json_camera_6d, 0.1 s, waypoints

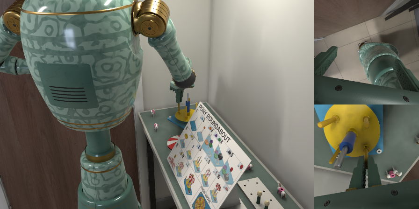R 115 -23 1676, -4 84 54, -71 35 -61, 6. L -388 0 1538, 10 77 62, 95 11 -29, 110. Base. Camera 866, -4 -89 -46
{"right": {"position": [0.115, -0.023, 1.676], "rotation": [0.704, 0.409, -0.580, -0.708, 0.354, -0.611], "gripper": 0.006}, "left": {"position": [-0.388, 0.000, 1.538], "rotation": [0.296, -0.623, 0.724, 0.950, 0.111, -0.294], "gripper": 0.110}, "base": [0.000, 0.000, 0.000]}

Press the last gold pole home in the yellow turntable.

{"right": {"position": [0.114, -0.022, 1.676], "rotation": [0.704, 0.410, -0.581, -0.709, 0.353, -0.611], "gripper": 0.000}, "left": {"position": [-0.387, 0.000, 1.539], "rotation": [0.298, -0.618, 0.728, 0.950, 0.114, -0.291], "gripper": 0.110}, "base": [-0.001, 0.000, 0.000]}
